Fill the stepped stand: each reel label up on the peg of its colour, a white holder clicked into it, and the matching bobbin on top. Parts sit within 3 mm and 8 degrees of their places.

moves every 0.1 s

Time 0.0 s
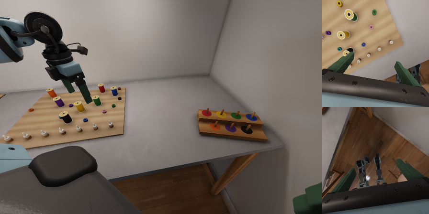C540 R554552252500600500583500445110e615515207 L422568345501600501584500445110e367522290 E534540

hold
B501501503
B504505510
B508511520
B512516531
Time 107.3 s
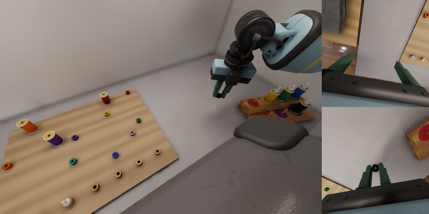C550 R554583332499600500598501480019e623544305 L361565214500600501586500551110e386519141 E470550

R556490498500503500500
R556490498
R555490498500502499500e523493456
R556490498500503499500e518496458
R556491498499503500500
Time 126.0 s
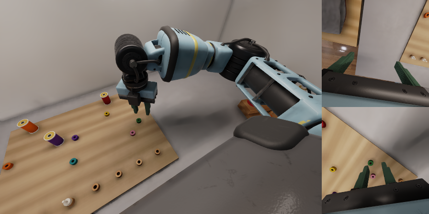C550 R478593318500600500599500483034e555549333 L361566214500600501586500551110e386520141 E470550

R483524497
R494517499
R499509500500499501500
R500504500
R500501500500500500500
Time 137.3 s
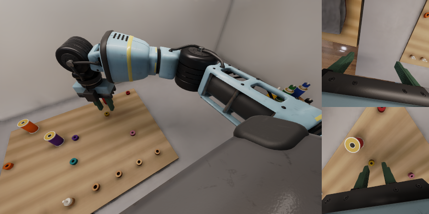C550 R442596325501600500600499495034e521549323 L361566214500600501586500551110e386520141 E470550

R489514500
R497508501
R499504501
hold
hold
hold
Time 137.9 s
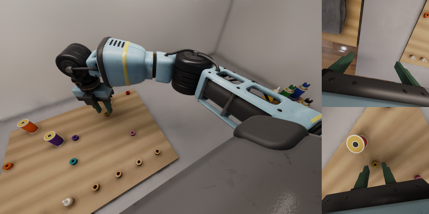C550 R441599326500600499600500496034e518551322 L361566214500600501586500551110e386520141 E470550

R500508500
R500516500
R500515500
R500507500
R500502500
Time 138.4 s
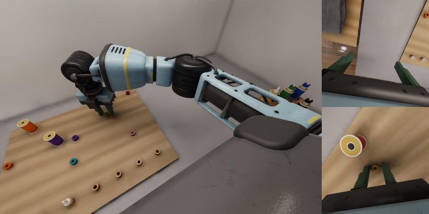C550 R441605326500600499600500496034e518554321 L361566214500600501586500551110e386520141 E470550

R500501500
R500500500500500500466
R500500500
hold
hold
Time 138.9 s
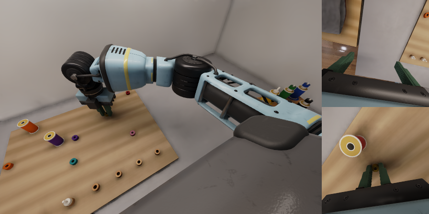C550 R441605326500600499600500496019e518554321 L361566214500600501586500551110e386520141 E470550

hold
hold
R500491500
R502483500
R513481501
R527483502
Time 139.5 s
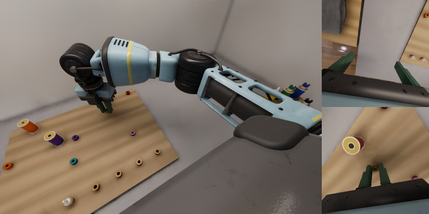C550 R445598326500600500600500496019e521552323 L361566214500600501586500551110e386520141 E470550

R541485504
R549487504
R553489504
R553491504
R554492503
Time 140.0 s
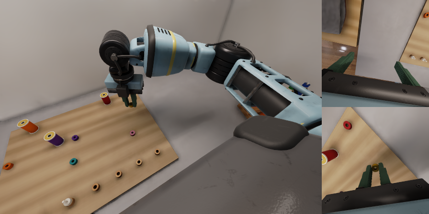C550 R471592328499600500600501496019e545550332 L361566214500600501586500551110e386520141 E470550

R554491503
R554491504500501500500
R554491504
R554491504e552493495
R553491504
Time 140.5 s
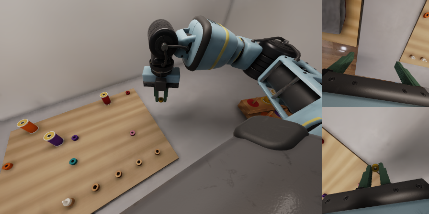C550 R500587330499600500600501495019e574548332 L361565214500600501586500551110e386520141 E470550

R553491504
R554491504
R554491504
R553491504
R553491504500501499500
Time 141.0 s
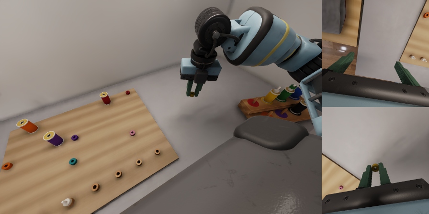C550 R529582333499600500600501495019e602546322 L361565214500600501586500551110e386520141 E470550

R553491504
R554491504
R553491504
R553491504
R553491504
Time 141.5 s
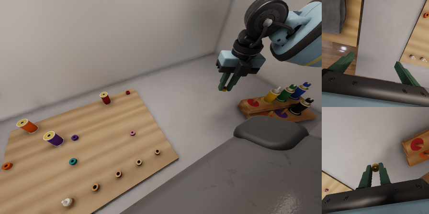C550 R558577335499600500600501494019e624543304 L361565214500600501586500551110e386520141 E470550

R553491504
R553491504
R554491504500501499500e520497465
R554491504e517501467
R553492504
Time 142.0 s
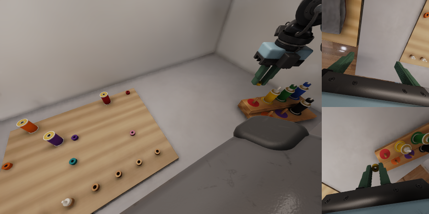C550 R587572337498600500600502493019e636541284 L361565214500600501586500551110e386520141 E470550

R553494504
R551499504
R545504503e507492476
R531509502e504493484
R516511501
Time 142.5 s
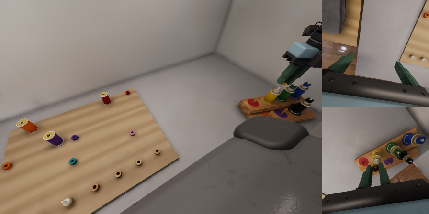C550 R609574339498600500600502493019e641538271 L361565214500600501586500551110e386520141 E470550

R506509501
hold
R500501500
hold
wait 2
R499502500
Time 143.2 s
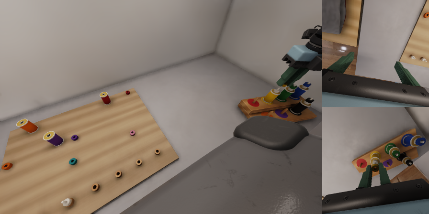C550 R610576339499600500600501493019e641538270 L361565214500600501586500551110e386520141 E470550

R499503500
R500504500
R500505500
R500506500
R500506500
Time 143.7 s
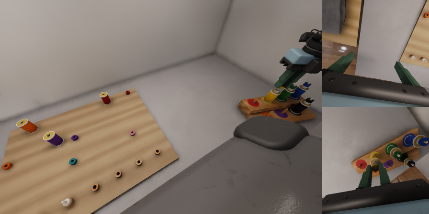C550 R610578339499600500600501493019e641538270 L361565214500600501586500551110e386520141 E470550

R500506500
R500506500
R500506500
R500504500
R500503500
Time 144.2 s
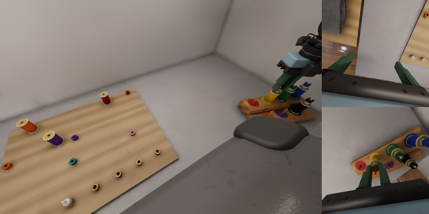C550 R610581339499600500600501493019e641538269 L361565214500600501586500551110e386520141 E470550

R500502500
hold
hold
R500500500500500500515
hold
hold
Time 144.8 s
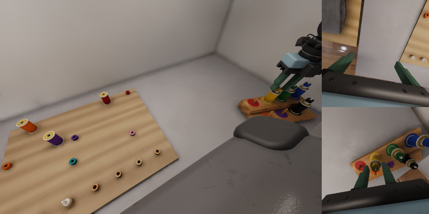C550 R610581339499600500600501493034e641538269 L361565214500600501586500551110e386520141 E470550

hold
R500496500
R500485500
R495476500
R485475499
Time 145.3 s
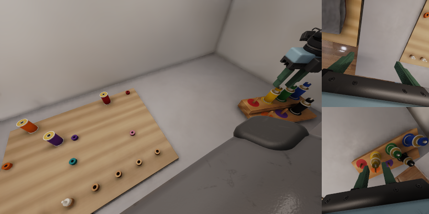C550 R609576339499600501600501493034e641538270 L361565214500600501586500551110e386520141 E470550

R472479498
R458485496
R448492495499500500514
R445498495
R445500495
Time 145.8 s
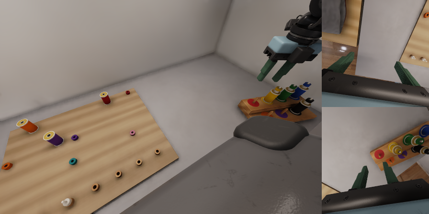C550 R587569337499600500600501493048e637538283 L361565214500600501586500551110e386520141 E470550

R445501495
R445502494500500501500
R445502494
R446502495
R445502495
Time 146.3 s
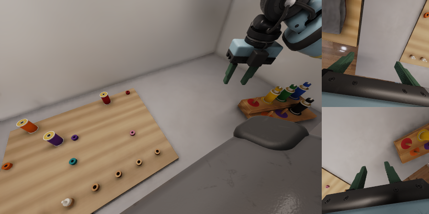C550 R557569334499600500600501493048e623543305 L361565214500600501586500551110e386520141 E470550

R445502495e459507540
R445501495e457500536
R445501494e458493531
R445502494e457488527
R445502495e457483523
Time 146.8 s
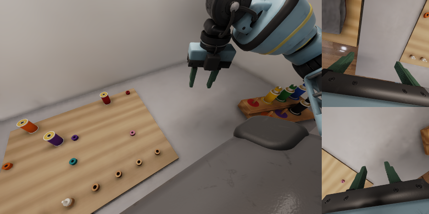C550 R527570330500600500600500493048e600542323 L361565214500600501586500551110e386520141 E470550

R446501495e454484520
R446501494e452486517
R446502494e449490514
R445502495e448494511
R445501495e447494507
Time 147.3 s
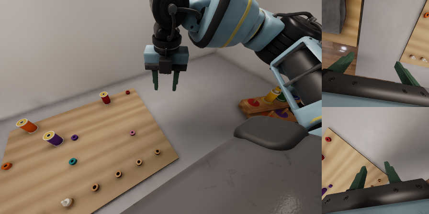C550 R498571327500600500600500493048e573535332 L361565214500600501586500551110e386520141 E470550

R447501495
R450502495
R457503495
R469501497
R481500498
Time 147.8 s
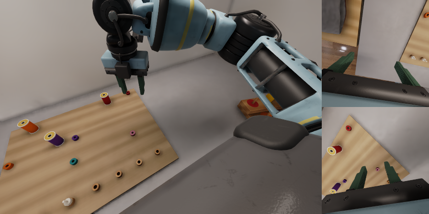C550 R474572325500600500600500493048e549535332 L361566214500600501586500551110e386520141 E470550

R491500500
R497500500
hold
hold
hold
B500502501
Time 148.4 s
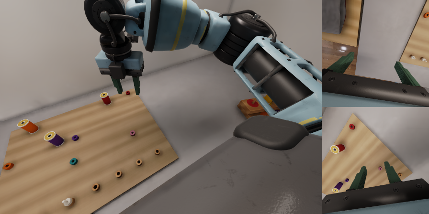C550 R471572324500600500600500493048e547535332 L361566214500600501586500551110e386520141 E470550

B501506502
B502512504
B503518506
B504522508
B504526510
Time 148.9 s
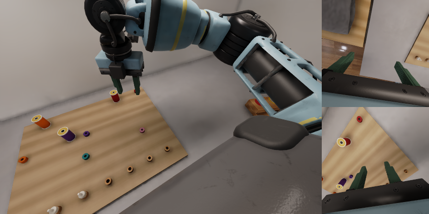C550 R471572324500600500600500493048e548535332 L361566214500600501586500551110e387520142 E470550

B505530511
B505533512
B505535513
B506536513
B506536513
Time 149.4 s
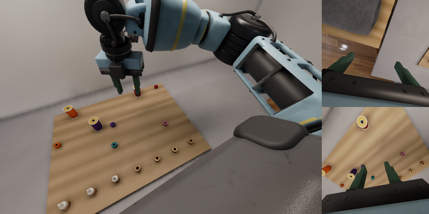C550 R471572324500600500600500493048e549535332 L361566214500600501586500551110e387520142 E470550

B506536513
B505535513
B505533512
B505531511
B504527510
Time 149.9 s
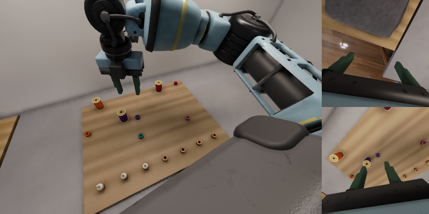C550 R471572324500600500600500493048e549535332 L361566214500600501586500551110e387520142 E470550

B503523509
B503518507
B503513505
B502508503
hold
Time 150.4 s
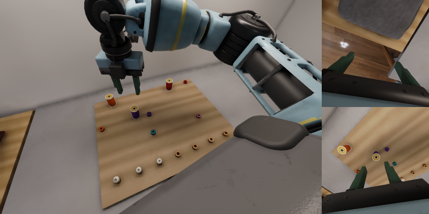C550 R471572324500600500600500493048e547535332 L361566214500600501586500551110e386520141 E470550

hold
R501502500
R501513500
R501525499
R502532498
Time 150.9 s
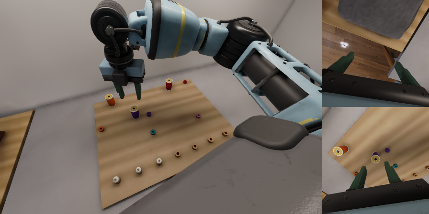C550 R471579324500600500600500493048e547538332 L361566214500600501586500551110e386520141 E470550

R502533499
R501526499
R500516499
R500508499
R500504500
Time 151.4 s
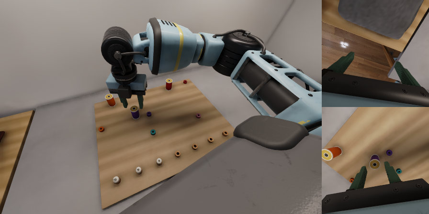C550 R472590324500600500600500493048e549544333 L361566214500600501586500551110e386520141 E470550

hold
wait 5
R499499500
hold
hold
hold
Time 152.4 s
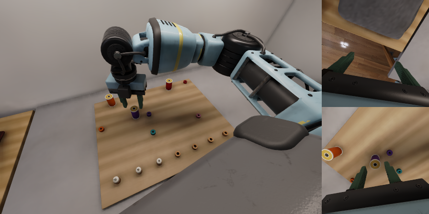C550 R471589324500600500600500493048e548544333 L361566214500600501586500551110e386520141 E470550

R500510500
R500519501
R500521501
R500517500
R500512500
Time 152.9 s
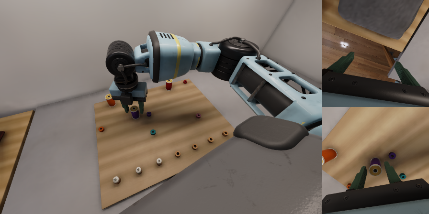C550 R471598324500600500600500493048e549548332 L361566214500600501586500551110e386520141 E470550

R500507500
hold
hold
R500500500500500500460
R500500500500500500460
R500500500500500500460
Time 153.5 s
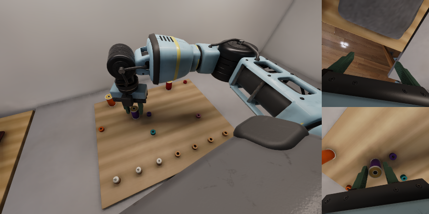C550 R471599324500600500600500493034e549549332 L361566214500600501586500551110e386520141 E470550

R500500500500500500466
hold
hold
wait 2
R500491500
R502483500
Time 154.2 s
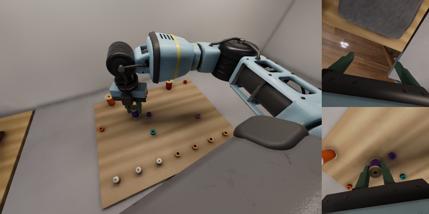C550 R471596324500600500600500493030e549548332 L361566214500600501586500551110e386520141 E470550

R514482500500503500500
R528486500500505500500
R542488501500506500500e540492502
R550491500499506500500e550494500
R554494500499506500500e553497496
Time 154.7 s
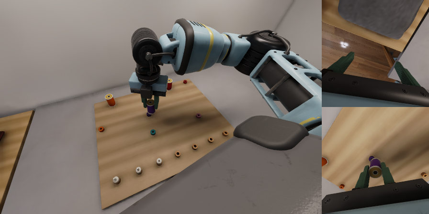C550 R491590324499600500599501484030e565544333 L361566214500600501586500551110e386520141 E470550

R555495500500507499500e554497492
R555495500500507499500
R554496500499506500500
R554495500500506500500
R554495500500506499500
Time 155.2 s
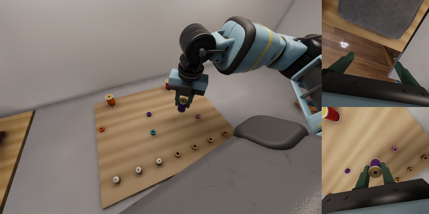C550 R520588325499600500596501472030e595544326 L361567214500600501586500551110e386520141 E470550

R555496500500506499500
R555496500500506499500
R554496500500507500500
R554495501500507500500
R554495501500506499500
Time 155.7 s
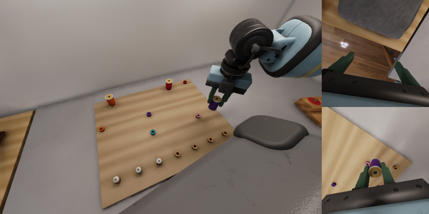C550 R550586325499600500592501460030e622543306 L361566214500600501586500551110e386520141 E470550

R554495500499506499500
R554496500499506500500e532501453
R554495501500507500500
R554495500500507499500
R555495500500506499500
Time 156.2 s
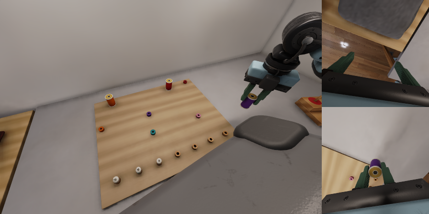C550 R579583325499600500586501450030e638543280 L361566214500600501586500551110e386520141 E470550

R554496500500506499500e514503457
R554496500500506499500
R554495501500506500500e507495464
R555495501500507500500e505489466
R554495500500507499500e503484469
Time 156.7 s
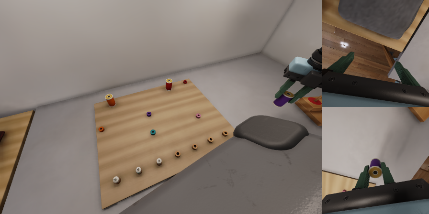C550 R609581326498600500580502440030e643541259 L361566214500600501586500551110e386520141 E470550

R554495500500506499500
R554495501500506499500
R554495501500507499500
R554495500500507499500e499488489
R554495500500506499500e499488493
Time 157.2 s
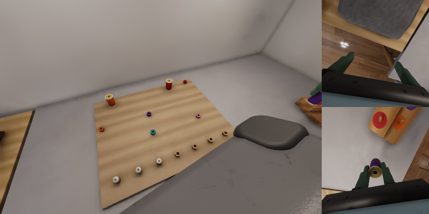C550 R638578326498600500572501431030e643535250 L361566214500600501586500551110e386520141 E470550

R555495500501506499500
R555496500501506500500
R554497500500506500500
R553497501500506499500e500500515
R554500501500507499500e499501518
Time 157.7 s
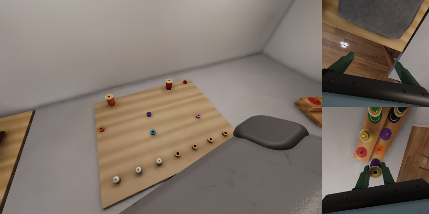C550 R667576326498600501564502423030e643533253 L361566214500600501586500551110e386520141 E470550

R553504501500507499500e499502524
R547513501500506500500e498505524
R539521501500506499500e499509524
R524523501500504499500e499508515
R510519501
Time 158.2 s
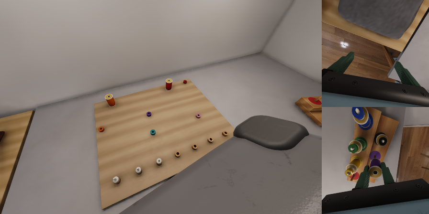C550 R687585326498600501556502417030e642536264 L361566214500600501586500551110e386520141 E470550

R502511501
R500504501
hold
hold
hold
R499504501
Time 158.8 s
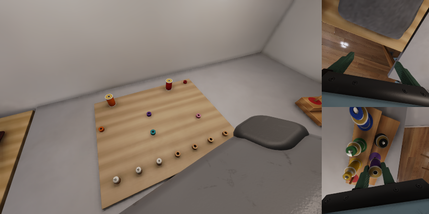C550 R688587327498600501556502417030e642537264 L361566214500600501586500551110e386520141 E470550

R499509502
R499511502
R500512501
R500516500
R500520500
